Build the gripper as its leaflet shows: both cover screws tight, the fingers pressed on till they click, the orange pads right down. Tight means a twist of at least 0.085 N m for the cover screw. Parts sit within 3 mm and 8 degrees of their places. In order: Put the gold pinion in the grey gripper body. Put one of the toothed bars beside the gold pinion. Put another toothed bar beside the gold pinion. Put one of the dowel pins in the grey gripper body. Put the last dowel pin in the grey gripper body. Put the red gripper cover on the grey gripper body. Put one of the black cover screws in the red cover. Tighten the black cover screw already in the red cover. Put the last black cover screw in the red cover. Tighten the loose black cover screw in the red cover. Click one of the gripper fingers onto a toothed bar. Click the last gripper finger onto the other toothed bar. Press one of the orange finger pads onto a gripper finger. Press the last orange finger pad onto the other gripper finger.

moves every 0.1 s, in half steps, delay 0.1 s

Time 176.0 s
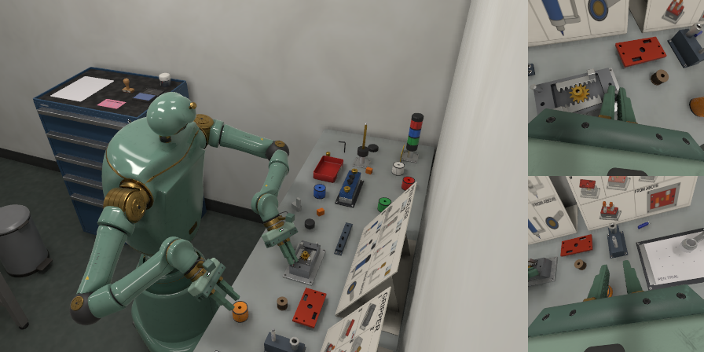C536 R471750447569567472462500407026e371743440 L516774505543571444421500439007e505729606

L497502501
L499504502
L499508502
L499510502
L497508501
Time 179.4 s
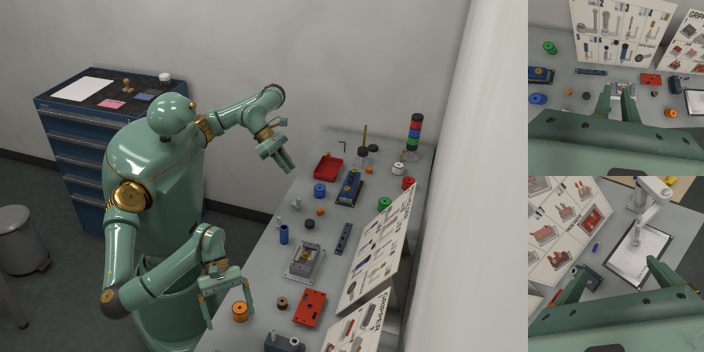C536 R471741426526573437408500462103e396731435 L516708551559573465450500413019e502682638

L499502619502488501500
L499502619503488502500
L500502618503488502500
L500502618502488501500
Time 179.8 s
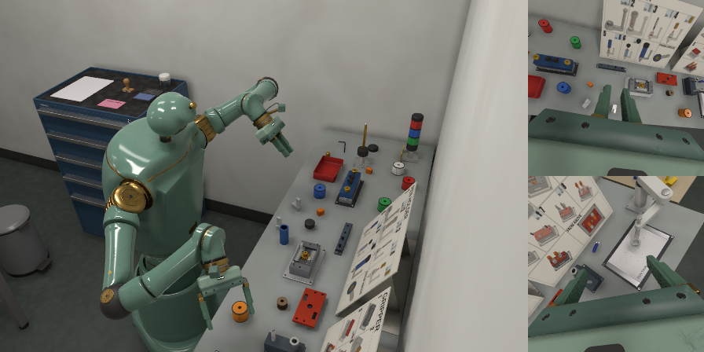C536 R471741426526573437408500462103e395731435 L516708576561573471457500410019e494686661

L499504619502486501500
L499502619501486503500
L499502619502488501500
L499502619502488501500
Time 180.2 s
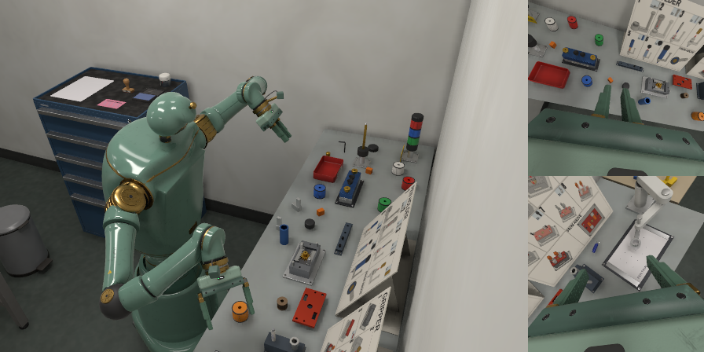C536 R471741426526573437408500462103e395731435 L516708598563574475465499406019e485692676

L499502619502488501500
L499502617503488502500
L498502618502488501500
L499502619502488501500
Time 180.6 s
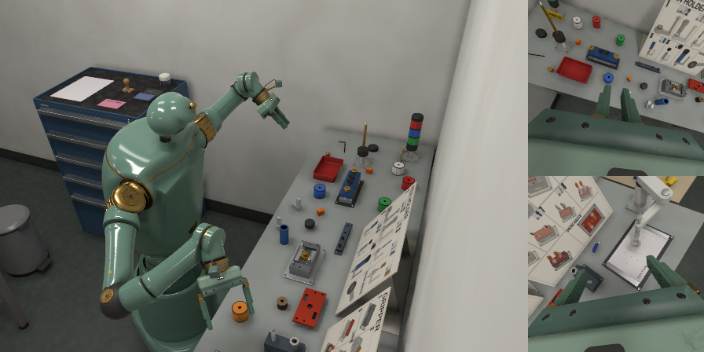C536 R471741426526573437408500462103e395731435 L515708625564574482473499404019e462706694

L499504619502488501500e423552530
L500508618502486501500e431550521
L500520615502484501500e432554512
R500498500 L499536609502484501500e432558508
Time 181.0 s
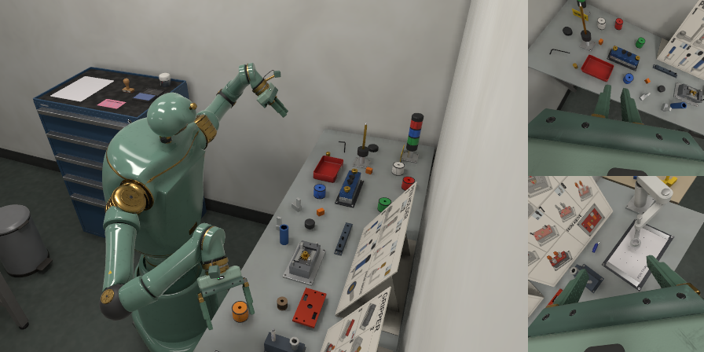C536 R471741426526573437408500462103e396731435 L515710650565575488482499402019e447717699

L500562592502484501500
L501586571501482503500
L501602545501482503500e435564491
L499610525502482501500e448566482
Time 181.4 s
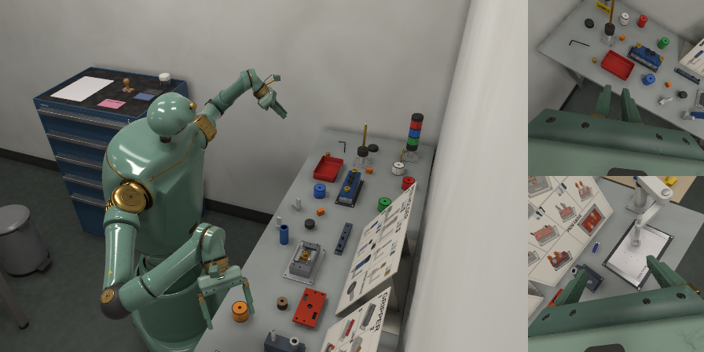C536 R471741426526573437408500462103e396731435 L515724664565576494492499400019e436727699

L499614513502484501500e450566479
L499612506502486501500e457560474
L498592503502488501500e465550476
L499566502502492501500e475534483
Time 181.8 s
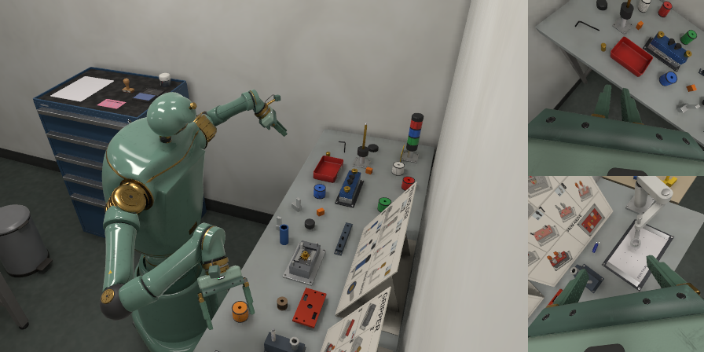C536 R471741426526573437408500462103e396731435 L515749666565576502504500400019e424743693

L499536502
L498512499
hold
hold
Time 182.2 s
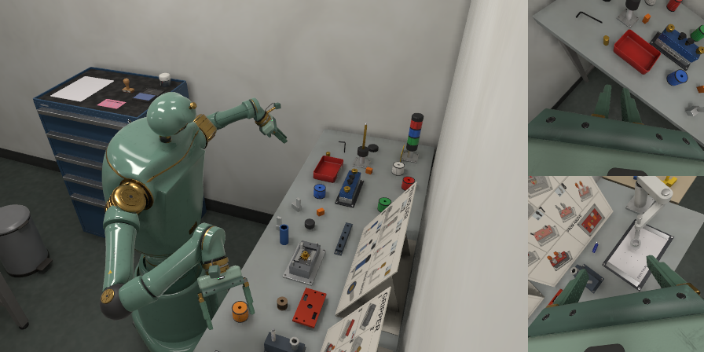C536 R471741426526573437408500462103e396731435 L515754666564577503505500400019e422745692

hold
B502505500
B506515500
B510526500
B514536501
